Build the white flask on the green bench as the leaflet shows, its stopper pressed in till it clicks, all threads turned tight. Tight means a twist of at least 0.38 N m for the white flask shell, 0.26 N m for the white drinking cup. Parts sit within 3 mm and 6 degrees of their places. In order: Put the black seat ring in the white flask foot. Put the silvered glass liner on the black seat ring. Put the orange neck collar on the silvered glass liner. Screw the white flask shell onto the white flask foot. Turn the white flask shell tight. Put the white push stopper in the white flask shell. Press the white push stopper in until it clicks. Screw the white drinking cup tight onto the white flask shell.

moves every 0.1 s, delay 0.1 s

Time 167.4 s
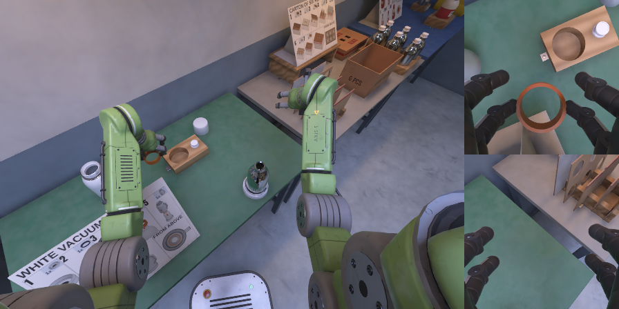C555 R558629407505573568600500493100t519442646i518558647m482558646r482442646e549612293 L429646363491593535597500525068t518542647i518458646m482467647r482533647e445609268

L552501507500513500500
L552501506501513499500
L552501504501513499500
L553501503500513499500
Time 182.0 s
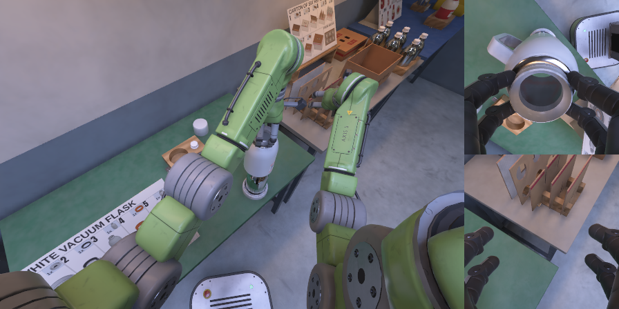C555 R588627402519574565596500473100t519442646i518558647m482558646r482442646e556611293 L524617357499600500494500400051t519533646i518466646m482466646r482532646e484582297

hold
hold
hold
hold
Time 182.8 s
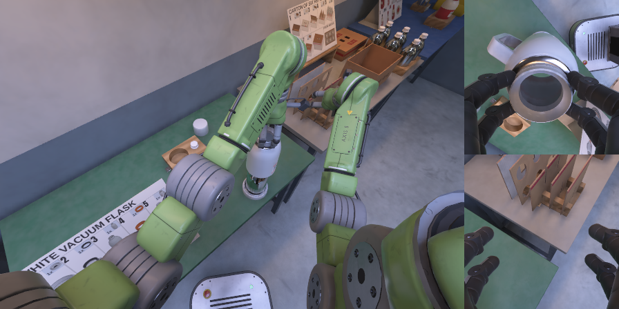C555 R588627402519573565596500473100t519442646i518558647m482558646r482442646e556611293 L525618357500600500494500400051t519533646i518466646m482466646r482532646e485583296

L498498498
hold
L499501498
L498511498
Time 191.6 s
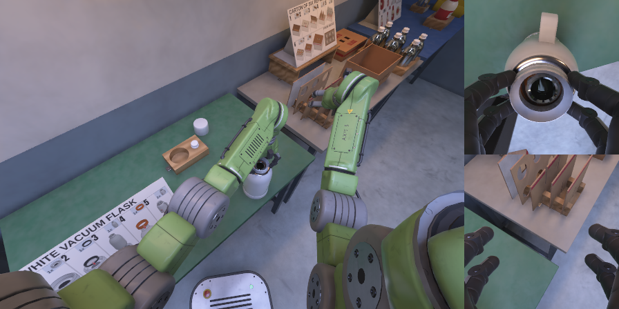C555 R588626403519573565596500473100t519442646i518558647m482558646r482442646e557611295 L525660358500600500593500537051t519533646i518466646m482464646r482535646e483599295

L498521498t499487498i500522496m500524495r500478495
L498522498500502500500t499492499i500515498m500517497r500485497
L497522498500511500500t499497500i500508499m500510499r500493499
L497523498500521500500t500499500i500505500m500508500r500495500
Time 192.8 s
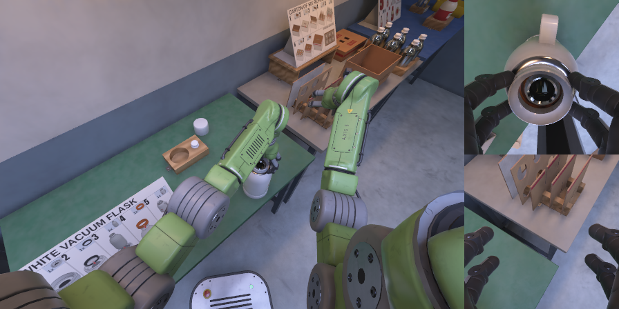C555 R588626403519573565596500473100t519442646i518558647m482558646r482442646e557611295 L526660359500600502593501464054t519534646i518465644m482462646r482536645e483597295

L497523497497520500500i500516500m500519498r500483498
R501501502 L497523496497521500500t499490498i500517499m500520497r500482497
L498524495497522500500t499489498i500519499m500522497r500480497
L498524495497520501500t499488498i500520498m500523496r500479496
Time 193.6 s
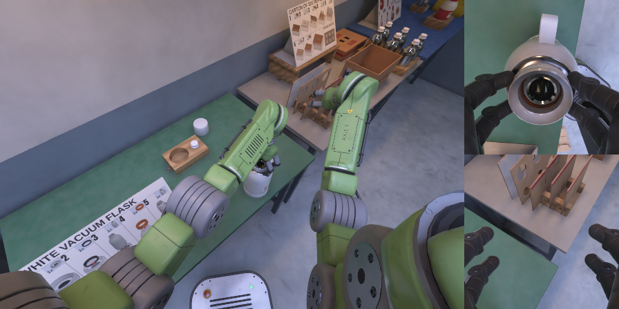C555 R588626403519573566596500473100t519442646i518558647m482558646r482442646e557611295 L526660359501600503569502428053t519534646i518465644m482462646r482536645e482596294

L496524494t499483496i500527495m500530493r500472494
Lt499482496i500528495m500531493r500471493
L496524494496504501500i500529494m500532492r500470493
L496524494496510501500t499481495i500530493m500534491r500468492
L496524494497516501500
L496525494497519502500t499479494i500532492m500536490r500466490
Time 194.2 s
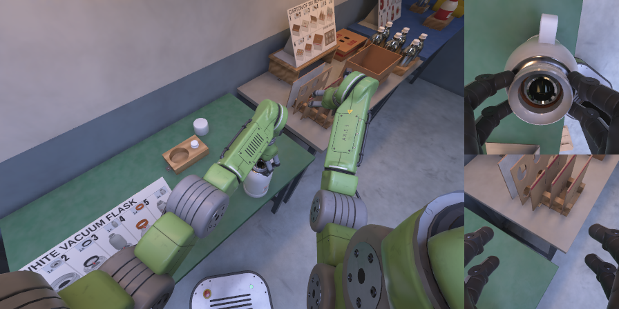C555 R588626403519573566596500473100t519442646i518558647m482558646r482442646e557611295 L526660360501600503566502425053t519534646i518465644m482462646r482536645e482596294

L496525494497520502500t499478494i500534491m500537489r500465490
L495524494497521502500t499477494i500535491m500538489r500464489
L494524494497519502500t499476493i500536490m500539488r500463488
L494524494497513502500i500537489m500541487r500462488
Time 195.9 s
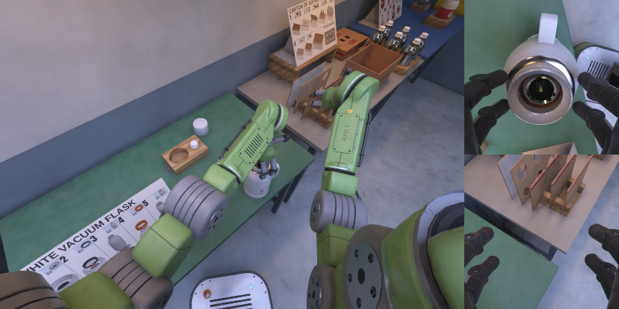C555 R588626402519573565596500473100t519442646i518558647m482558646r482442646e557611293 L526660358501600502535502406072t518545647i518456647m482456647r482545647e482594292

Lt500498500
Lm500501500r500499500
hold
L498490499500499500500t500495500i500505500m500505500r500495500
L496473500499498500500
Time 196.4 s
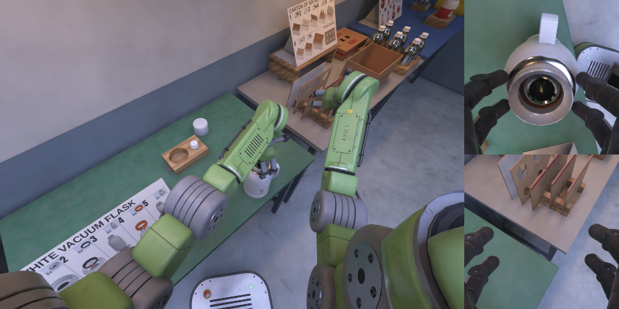C555 R588626402519573565596500473100t519442646i518558647m482558646r482442646e557611293 L525660358501600502535502406070t518543647i518457647m482457647r482543647e482594292

L484467505503491497500t500495500i500505500r500495500
L465475513511479493500t500495500i500505500m500505500r500495500
L449485518517470490500t500495500i500505500m500505500r500495500
L443491520520467488500t500492499i500512498m500512498r500488498
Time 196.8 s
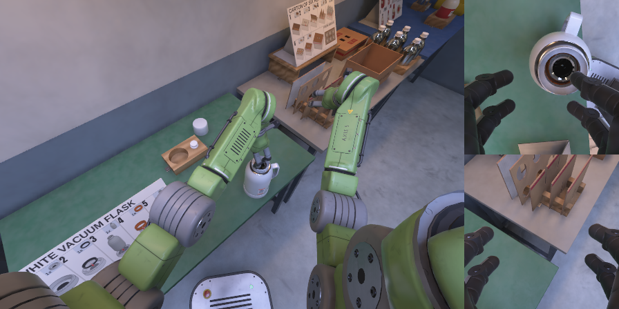C555 R588626402518573565596500473100t519442646i518558647m482558646r482442646e556611292 L515648362506599514555508417057t518536647i518463647m482463647r482537647e475594288

L444495523520467489500t500498500i500502500m500502500r500498500
L448497527518467491500
L454505531515468493500
L458518534512470494500
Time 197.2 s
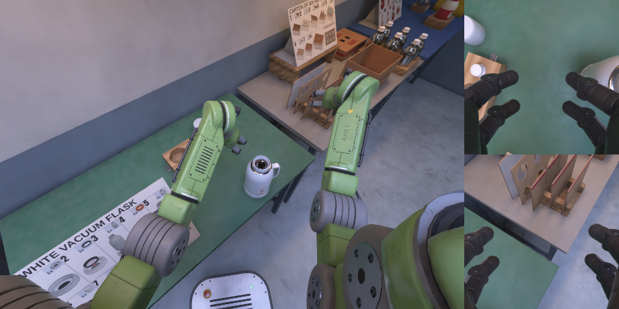C555 R588626402519573565596500473100t519442646i518558647m482558646r482442646e557611293 L494646375507590544589514456050t518533647i518467647m482467647r482533646e463607278

L461528533511472495500t500501500
L461533531512474495500
L460534529512475496500
L460535528513476496500
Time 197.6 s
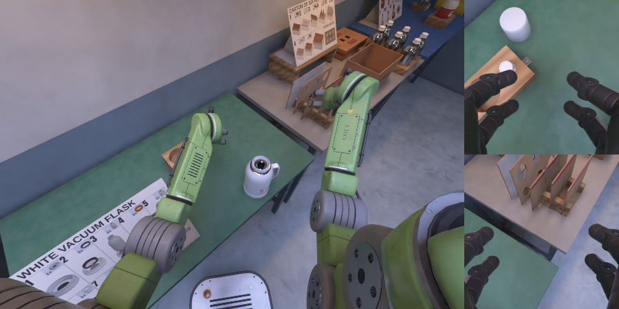C555 R588626402519573565596500473100t519442646i518558647m482558646r482442646e557611293 L476658389493582557599511497052t518534647i518466647m482466647r482534647e459614278

L462534526513477497500
L465533525513478497500
L471528521511481498500
L478521515509486499500
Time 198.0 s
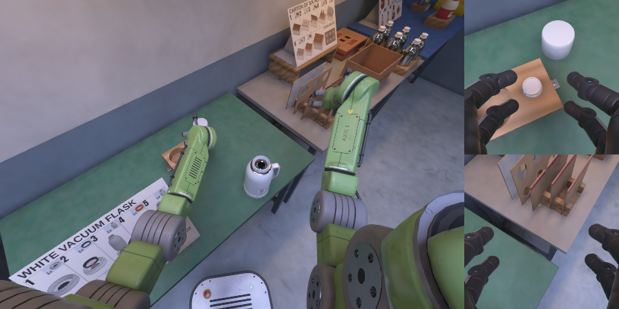C555 R588626402519573565596500473100t519442646i518558647m482558646r482442646e557611293 L460672402476572565595503531052t518534647i518466647m482466647r482534647e458619285

L486512509506492499500
L494505503
L498501499501499500500
hold
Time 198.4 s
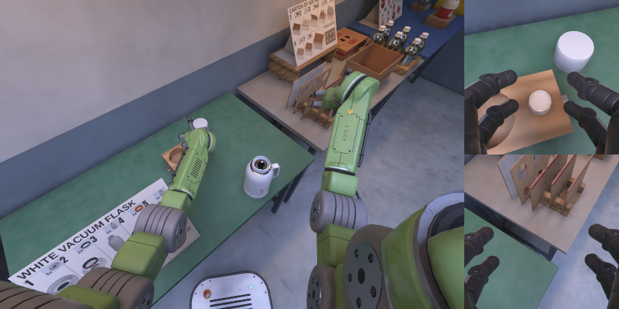C555 R588626402519573565596500473100t519442646i518558647m482558646r482442646e557611292 L455677405470568567591500541052t518534647i518466647m482466647r482534647e458620288

hold
L498509502t500499500i500501500m500501500r500499500
L496517505
L495521507
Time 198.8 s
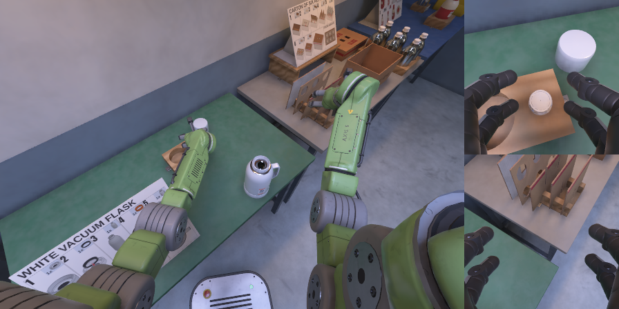C555 R588626402519573565596500473100t519442646i518558647m482558646r482442646e557611293 L454679406469568567591500541051t518534647i518466647m482466647r482534647e458620290

L496521506
L496518504
L497512503
L498506501
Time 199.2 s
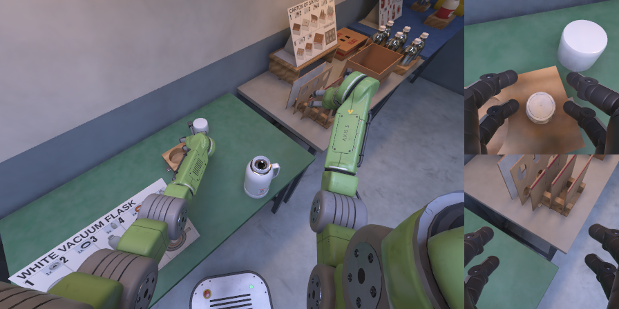C555 R588626402519573565596500473100t519442646i518558647m482558646r482442646e557611292 L453688409469568567591500542050t518533647i518467647m482467647r482533647e459619295

hold
hold
hold
Lm500507500r500494501
hold
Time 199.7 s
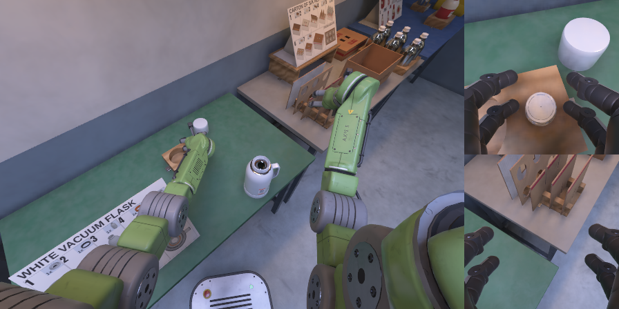C555 R588626402519573565596500473100t519442646i518558647m482558646r482442646e557611293 L453689410469568567591500541050t518533647i518467647m482467647r482533647e459619296

Lm500507500r500494501
Lm500507500r500493500
Lm500507500r500492500
Lm500507500r500492499
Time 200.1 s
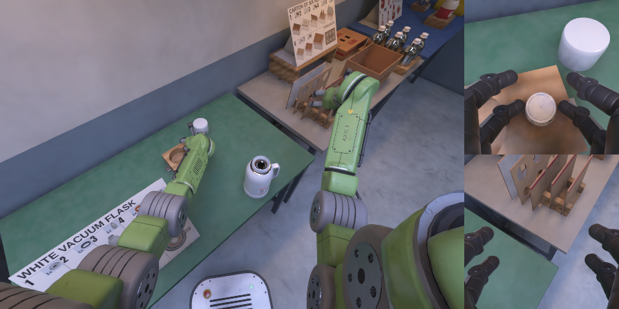C555 R588626402519573565596500473100t519442646i518558647m482558646r482442646e557611292 L453689410469568567591500541050t518533647i518467647m482474647r482527648e459619296

Lm500508499r500492499
Lm500509498r500491498
Lm500510497
Lm500510497
hold
Lm500510497
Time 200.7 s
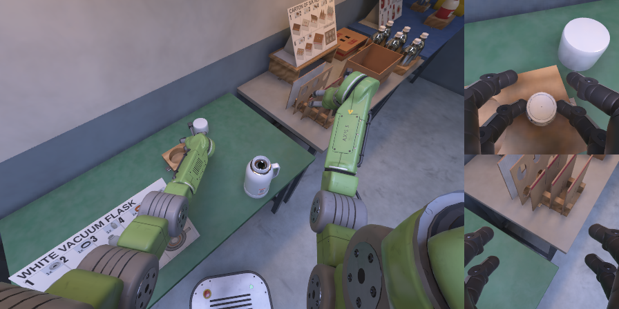C555 R588626402519573565596500473100t519442646i518558647m482558646r482442646e557611292 L453689410469568567591500541050t518533647i518467647m482477648r482524648e459619296

L499496498
L501484497500501500500
L505470494500502500500
L517465485500506500500
L528467477500511500500
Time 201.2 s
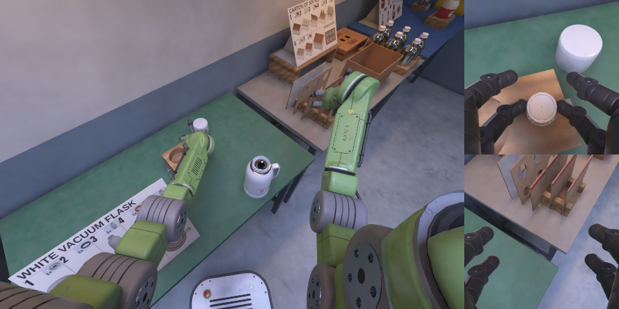C555 R588626402519573565596500473100t519442646i518558647m482558646r482442646e557611292 L454683409471568567592500540050t518533647i518467647m482477647r482524648e458619292

L534470472500513500500
L536473471500513500500
L537475471500514500500
L537475472500515500500
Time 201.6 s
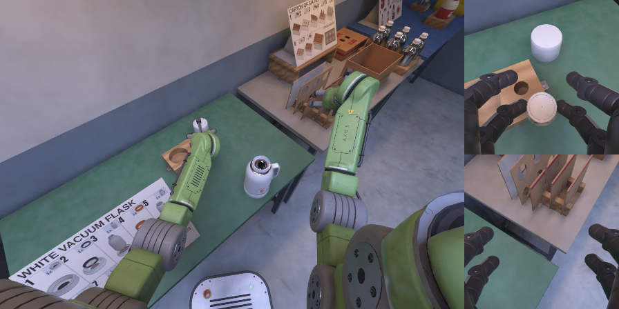C555 R588626402519573565596500473100t519442646i518558647m482558646r482442646e557611293 L468669398483568572597500523050t518533647i518467647m482477647r482524648e458622279

L537475472500514500500
L537475471500514500500
L537475471500515500500
L537475471500515500500
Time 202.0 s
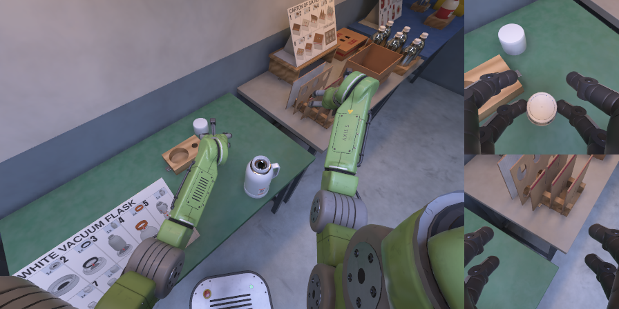C555 R588626402519573565596500473100t519442646i518558647m482558646r482442646e557611293 L485659386498567574600500502050t518533647i518467647m482477647r482524648e458623268

L538475471500514499500
L538476471499514499500
L538477472499515500500
L539479472500515500500
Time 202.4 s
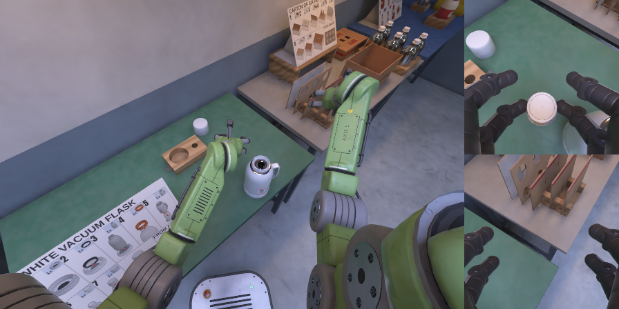C555 R588626402519573565596500473100t519442646i518558647m482558646r482442646e557611293 L502648374514567573598500481050t518533647i518467647m482477647r482524648e458621261

L541487474500515499500
L541495477500515499500
L534499483500512500500
L524500487500509500500
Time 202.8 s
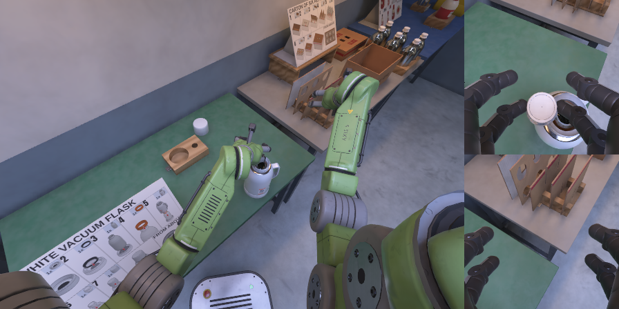C555 R588626402519573565596500473100t519442646i518558647m482558646r482442646e557611293 L520642363529567568592500460050t518533647i518467647m482477647r482524648e459620259

L512500493
L503499497500502499500
L500499498
hold
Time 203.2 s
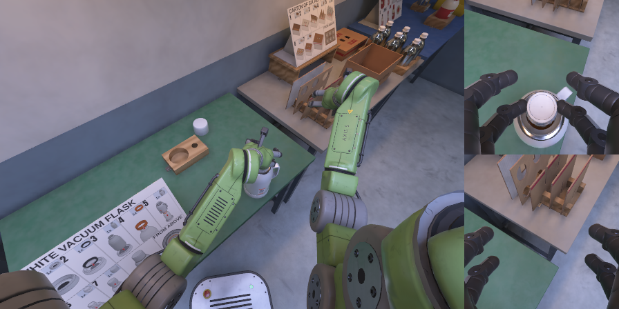C555 R588626402519573565596500473100t519442646i518558647m482558646r482442646e557611293 L527642360535567565588500453050t518533647i518467647m482477647r482524648e460620259

L499501499
L499507499
L500514499
L500517499
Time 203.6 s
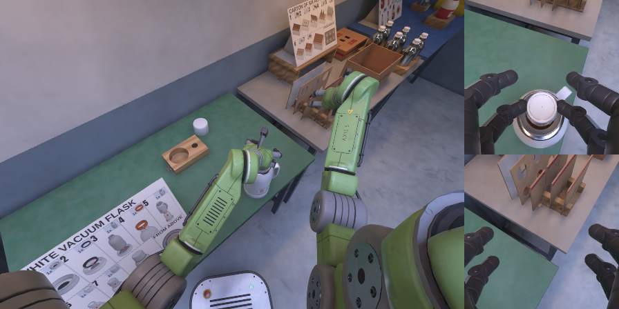C555 R588626402519573565596500473100t519442646i518558647m482558646r482442646e557611293 L527644360535567565588500452050t518533647i518467647m482477647r482524648e460621259

L499517499
L499514499
L499510499
hold
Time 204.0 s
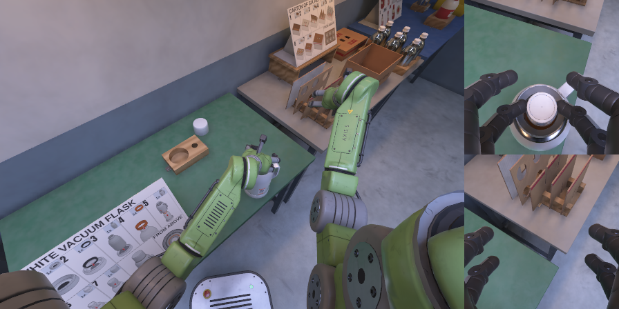C555 R588626402519573565596500473100t519442646i518558647m482558646r482442646e557611293 L527651360535567565588500453050t518533647i518467647m482477647r482524648e460623258

L499502498m500506499r500494499
Lm500509498
hold
Lm500506498r500499500
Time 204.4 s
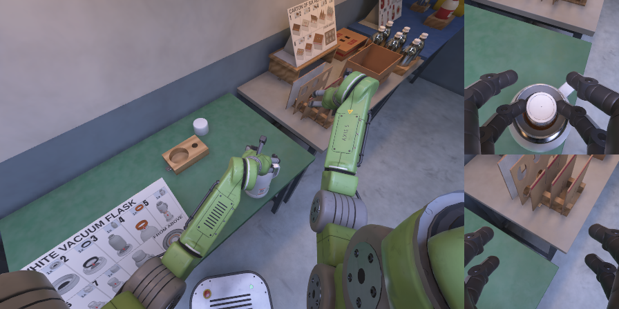C555 R588626402519573565596500473100t519442646i518558647m482558646r482442646e557611293 L527652360535567565588500453050t518533647i518467647m482477648r482523648e460623258

Lm500502498r500506500
Lm500498499r500507500
Lm500495499r500507500
Lm500492501r500508501
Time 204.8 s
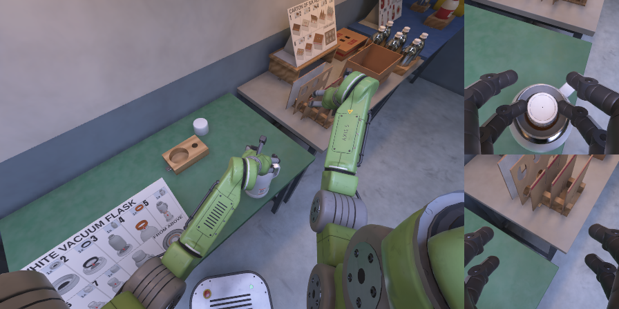C555 R588626402519573565596500473100t519442646i518558647m482558646r482442646e557611293 L527652360535567565588500453050t518533647i518467647m482477646r482525647e460623258

Lm500490502r500509502
L499502498m500493502
hold
Lm500496502
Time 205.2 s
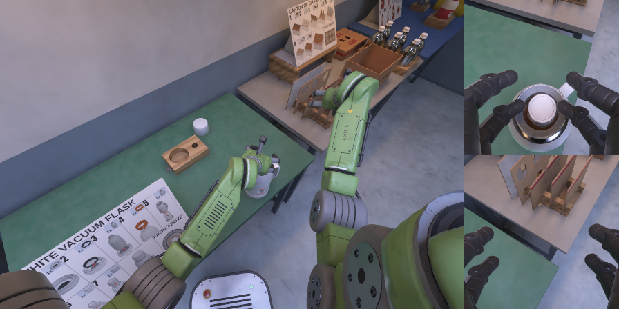C555 R588626402519573565596500473100t519442646i518558647m482558646r482442646e557611293 L527651360535567565588500452050t518533647i518467647m482473647r482526647e460623258

Lm500498502
Lm500499502
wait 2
L500498499m500499500r500499500
L501494498500500500500r500499500
L510493494t500501500i500499500r500501500
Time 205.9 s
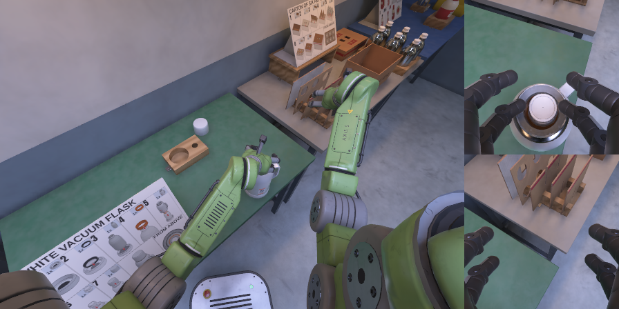C555 R588626402519573565596500473100t519442646i518558647m482558646r482442646e557611293 L527651360535567565588500453050t518533647i518467647m482474648r482528648e460623258

L518495489m500496499r500505499
L516499490t500499500i500501500m500494499r500505499
L510503492t500497500i500503500m500495499r500503499
L504505496
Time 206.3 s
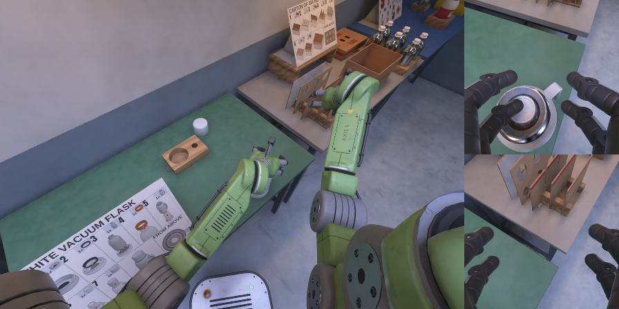C555 R588626402519573565596500473100t519442646i518558647m482558646r482442646e557611293 L533650357535567566588500453050t518533647i518467647m482470648r482531647e462622258

L500507498i500502500m500499499
L499510499
L499512499
L499513498
